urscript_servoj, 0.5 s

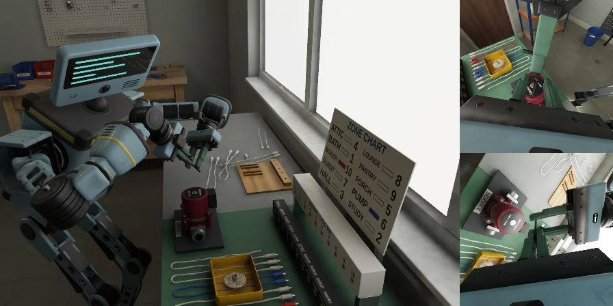R joints 123 37 -66 115 -88 76 -94, 486 -40 256, 27 55 -79, 2 82 57, 4. L joints 117 35 -72 105 112 -55 138, 490 -16 228, -1 -82 -58, -96 18 -23, 30. Torso joints 348. Base. Camera 997 -986 737, -33 85 -40, 94 35 -4
servoj([2.1418, 0.6401, -1.1500, 2.0097, -1.5439, 1.3228, -1.6367]) # right
rq_move(245) # right
servoj([2.0387, 0.6162, -1.2653, 1.8410, 1.9533, -0.9514, 2.4136]) # left
rq_move(185) # left
set_torso([0.348])
set_base([0.000, 0.000, 0.0000])

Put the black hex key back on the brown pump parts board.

rq_move(254) # right
rq_move(254) # left
set_base([0.000, 0.000, -0.0001])
